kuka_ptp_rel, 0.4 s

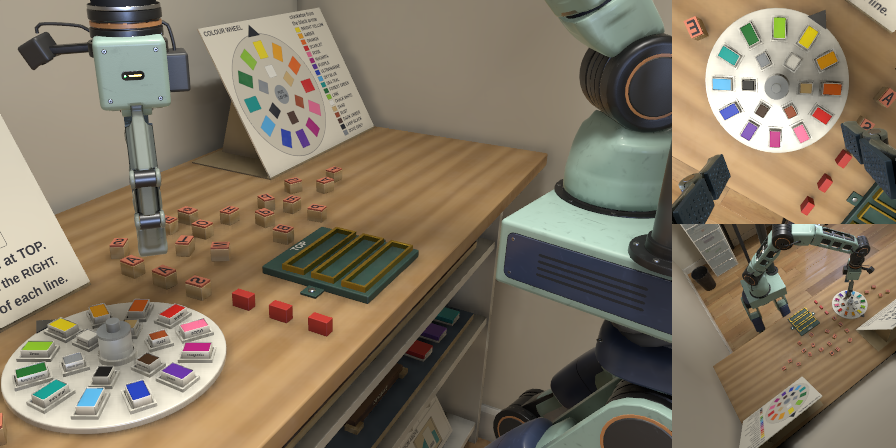R joints -42 35 24 81 -15 67 9, 328 474 166, 0 0 -100, 86 -51 0, 110. Torso joints 302. Base. Camera -229 817 435, 61 -69 -40, -75 -66 0

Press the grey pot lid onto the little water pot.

END
